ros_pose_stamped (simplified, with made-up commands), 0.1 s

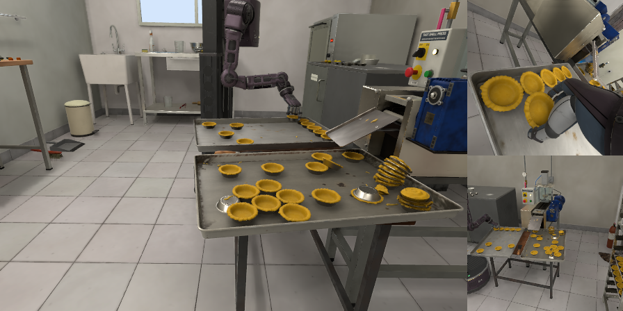R 385 -170 48, 0 0 -100, 83 -56 0, 41, tips 13 3 104, 12 75 105, 5 38 54, -8 35 49, -18 34 45. Base. Camera 561 -1525 359, -32 87 -37, 94 35 2
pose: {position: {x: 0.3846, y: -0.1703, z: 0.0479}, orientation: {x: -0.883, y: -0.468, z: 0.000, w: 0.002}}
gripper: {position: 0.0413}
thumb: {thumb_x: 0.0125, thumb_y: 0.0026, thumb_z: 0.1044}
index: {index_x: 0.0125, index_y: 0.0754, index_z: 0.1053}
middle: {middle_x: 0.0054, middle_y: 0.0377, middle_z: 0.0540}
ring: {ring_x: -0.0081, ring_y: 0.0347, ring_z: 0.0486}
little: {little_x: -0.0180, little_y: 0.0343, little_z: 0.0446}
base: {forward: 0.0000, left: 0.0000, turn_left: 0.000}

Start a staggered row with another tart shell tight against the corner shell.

pose: {position: {x: 0.3837, y: -0.1698, z: 0.0373}, orientation: {x: -0.883, y: -0.469, z: 0.000, w: 0.002}}
gripper: {position: 0.0261}
thumb: {thumb_x: 0.0126, thumb_y: 0.0090, thumb_z: 0.1048}
index: {index_x: 0.0127, index_y: 0.0691, index_z: 0.1057}
middle: {middle_x: 0.0054, middle_y: 0.0377, middle_z: 0.0539}
ring: {ring_x: -0.0081, ring_y: 0.0348, ring_z: 0.0483}
little: {little_x: -0.0177, little_y: 0.0344, little_z: 0.0446}
